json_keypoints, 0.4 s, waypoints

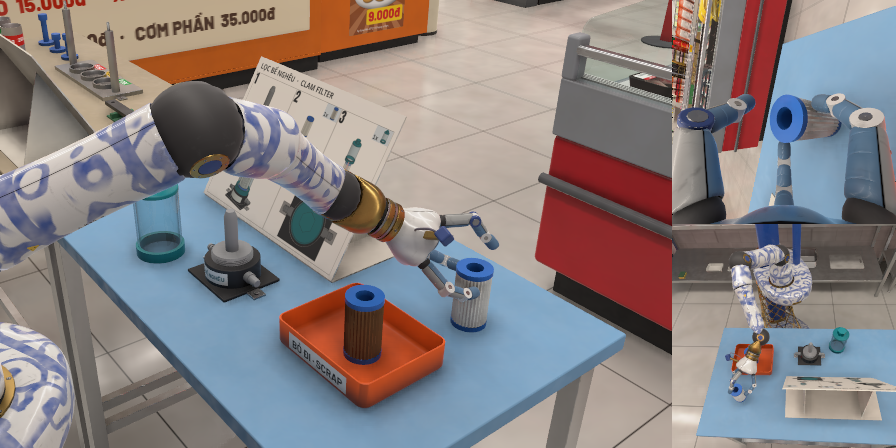R 652 -420 901, 52 -67 -53, -33 42 -85, 73, tips 0 -45 146, 38 22 146, -38 22 146. Base. Camera -310 -701 1498, 78 41 -48, 48 -88 2
{"arm": {"points": [590.5, -339.0, 964.9, 667.8, -438.9, 940.5, 637.2, -400.4, 862.0], "thumb": [0.0, -44.9, 146.5], "index": [37.8, 21.6, 146.2], "middle": [-38.4, 22.4, 146.3]}, "base": [0.0, 0.0, 0.000]}

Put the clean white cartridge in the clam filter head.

{"arm": {"points": [595.9, -345.7, 951.7, 673.8, -446.1, 928.9, 642.5, -406.6, 847.8], "thumb": [0.0, -45.9, 146.5], "index": [39.8, 22.6, 146.2], "middle": [-39.4, 23.4, 146.3]}, "base": [0.1, 0.1, 0.000]}
